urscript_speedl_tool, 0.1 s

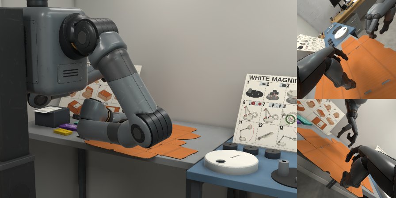R -103 434 1519, 23 91 35, 48 -41 78, 18, tips 17 23 108, 26 70 109, 6 44 75, -13 40 67. L -57 397 1698, 0 100 0, -79 0 61, 49, tips 16 -2 124, 28 -91 125, 6 -44 75, -13 -40 67. Base. Camera 494, 0 19 98, 100 -1 0

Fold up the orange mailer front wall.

speedl(in_tool([0.011, -0.026, 0.051, -0.28, 0.03, 0.02]), a=5) # right
rq_move(207) # right
set_thumb([0.000, 0.000, 0.000]) # right
set_index([0.000, 0.000, 0.000]) # right
set_middle([0.000, 0.000, 0.000]) # right
set_ring([0.000, 0.000, 0.000]) # right
speedl(in_tool([-0.001, 0.002, 0.059, 0.00, 0.00, 0.00]), a=5) # left
rq_move(126) # left
set_thumb([0.000, 0.000, 0.000]) # left
set_index([0.000, 0.000, 0.000]) # left
set_middle([0.000, 0.000, 0.000]) # left
set_ring([0.000, 0.000, 0.000]) # left
set_base([0.000, 0.000, 0.00])
